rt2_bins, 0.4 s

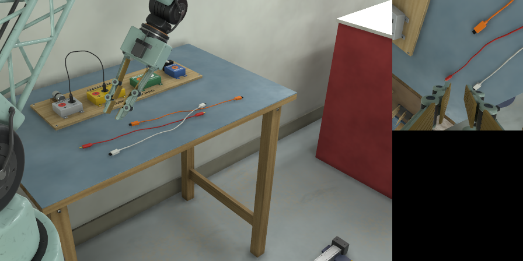R 535 433 112, -59 2 -81, 40 -86 -32, 30. Camera -51 -632 783, 55 65 -53, 77 -64 0

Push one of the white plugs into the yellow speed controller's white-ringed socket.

0 115 104 114 92 162 97 211
